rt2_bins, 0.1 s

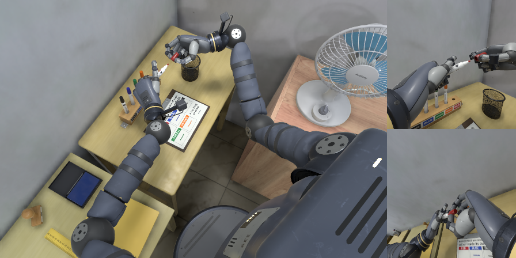R 599 -239 251, -9 97 -21, 100 8 -3, 2, tips 17 34 106, 18 57 109, 7 44 63, -10 41 57, -22 41 52. L 625 -193 175, 44 -71 -55, -83 -8 -55, 0, tips 62 -95 83, 23 -43 55, 5 -47 63, -12 -44 55, -29 -45 53. Base. Camera 192 112 869, 28 -34 -90, -72 -70 4

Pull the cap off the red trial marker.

0 128 128 128 128 128 128 255 128 128 128 128 128 128 128 128 128 128 129 128 128 129 128 128 128 128 128 128 128 255 128 128 128 128 128 128 128 128 128 128 128 128 128 128 128 128 128 128
